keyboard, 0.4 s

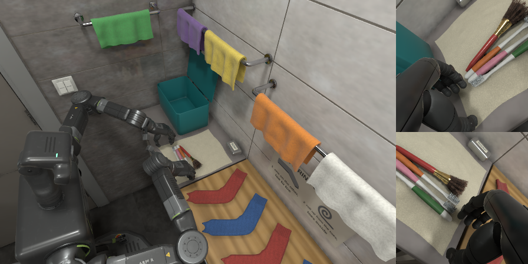R -74 875 547, 0 100 0, 84 0 54, 48, tips 15 15 125, 21 79 126, 4 76 126, -12 77 122, -28 79 109. L -167 875 743, 0 100 0, -94 0 -35, 46, tips 15 -16 124, 21 -77 126, 4 -77 125, -13 -77 121, -28 -79 109. Base. Camera 1755, 0 73 69, 100 0 0

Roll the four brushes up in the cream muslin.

R> d1 f17 x4 thumb 0 1 0 index 0 -1 0 middle 0 -1 -1 L> d1 f17 x2 thumb 0 1 1 index 0 1 0 little 0 -1 0
